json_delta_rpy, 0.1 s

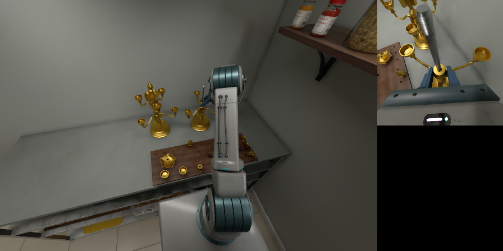R 671 -126 206, 26 64 -73, 93 -38 0, 33. Base. Camera 0 131 783, 64 -16 -75, -24 -97 0

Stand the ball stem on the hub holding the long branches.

{"arm": {"position": {"x": 0.3, "y": -0.1, "z": -5.2}, "grip": 0.20}}
